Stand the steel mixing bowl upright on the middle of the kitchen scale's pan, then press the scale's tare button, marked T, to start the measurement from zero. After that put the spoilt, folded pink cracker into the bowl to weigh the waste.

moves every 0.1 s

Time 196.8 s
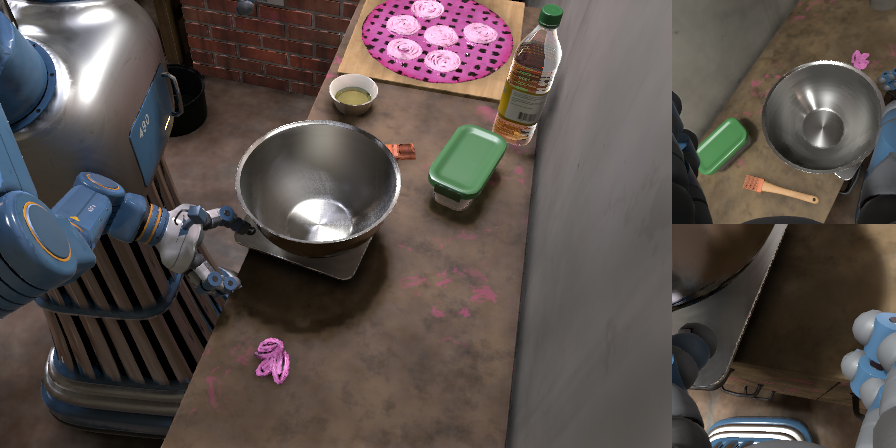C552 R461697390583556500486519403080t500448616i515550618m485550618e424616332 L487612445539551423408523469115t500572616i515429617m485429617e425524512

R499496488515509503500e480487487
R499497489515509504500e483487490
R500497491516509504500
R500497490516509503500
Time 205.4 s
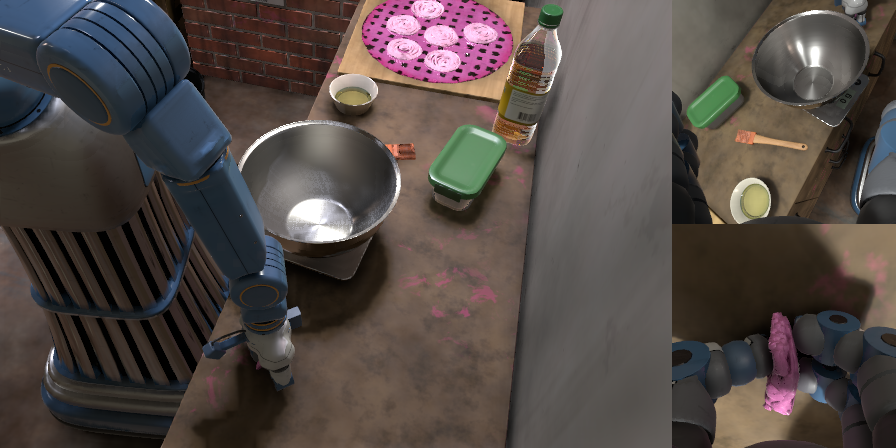C552 R480709352502600495458505591007t500484605i515514607m484516608e454582360 L475624473539551423408523469115t500572616i515429617m485429617e421526522

Rt500502500
hold
Rm500498499
Ri500498499
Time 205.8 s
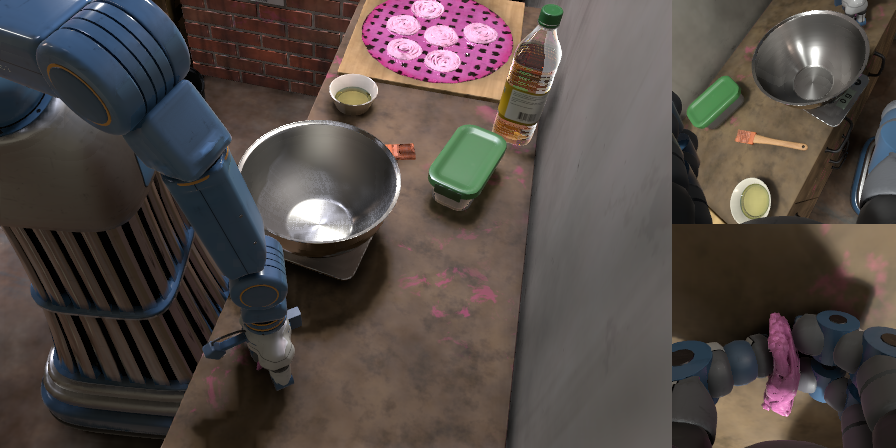C552 R480709352502600495458505591006t500485606i515514607m485515608e454582360 L475624473539551423408523469115t500572616i515429617m485429617e421526522

Ri500498500m500498499
hold
hold
R499490501t500502499i500498499m500498499
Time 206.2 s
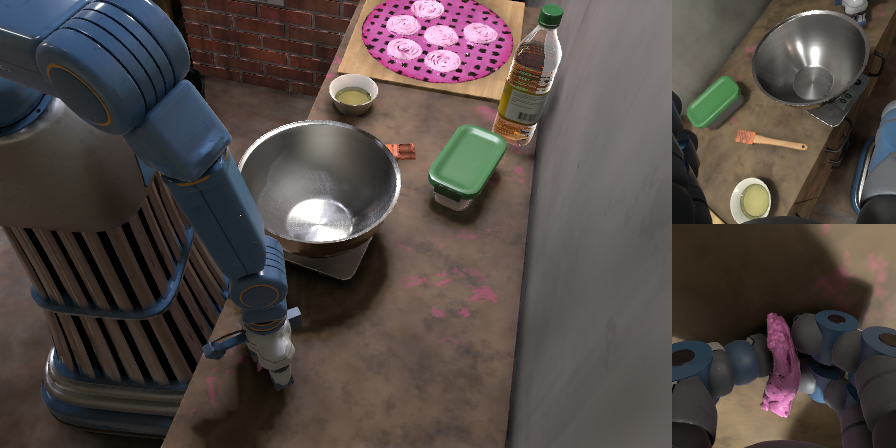C552 R480709352502600495458505591006t500485606i515513608m484514608e454582360 L475624473539551423408523469115t500572616i515429617m485429617e421526522

R500480502
R500471505499497499500
R500467509497493499500
R501466513495488499500
